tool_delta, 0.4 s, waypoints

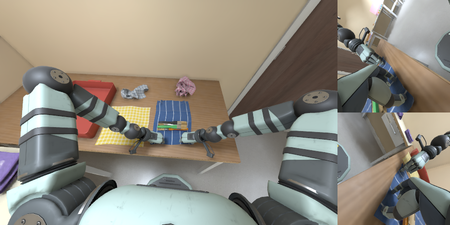R 99 628 233, 1 98 21, -100 0 8, 23, tips 13 15 104, 13 64 105, 5 37 63, -9 34 56. L -62 628 232, 2 98 21, -100 0 8, 23, tips 13 -14 104, 13 -63 105, 6 -36 62, -8 -34 56. Base. Head 5 55. Camera 640, 0 82 57, 100 0 0

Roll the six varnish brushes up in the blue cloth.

R500501503500500500495t500504500i500495500m500499501r500500500 L500500503500500500494t500496500i500505500m500500500r500500500 B500500500
